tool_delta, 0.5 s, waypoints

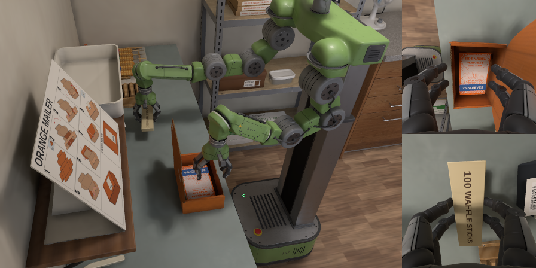R -223 1028 1294, -1 100 0, -99 -1 -11, 50, tips 19 -33 146, 18 32 146, -18 33 146, -18 -33 147. L 65 957 884, -9 100 -3, -97 -10 -21, 81, tips 18 48 147, 18 -48 146, -18 -48 146, -18 48 147. Base. Camera 1889, 2 66 75, 100 -3 0

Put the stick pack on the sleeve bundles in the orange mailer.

R477422435496501496485t500509498i500487498m500487498r500514497 L500500500500500500499t500500500i500500500r500500500 B500500500
